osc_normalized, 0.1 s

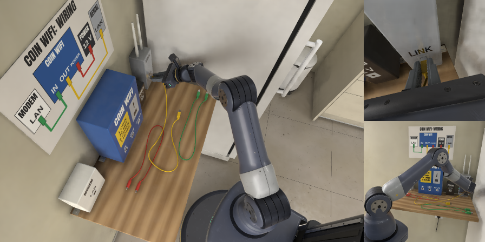R 708 -297 58, 83 22 -50, 26 -96 1, 14. Camera 232 288 988, 23 -43 -87, -84 -53 4

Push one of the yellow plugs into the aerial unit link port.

[0.018, 0.003, 0.001, 0.000, 0.000, 0.000, 0.92]
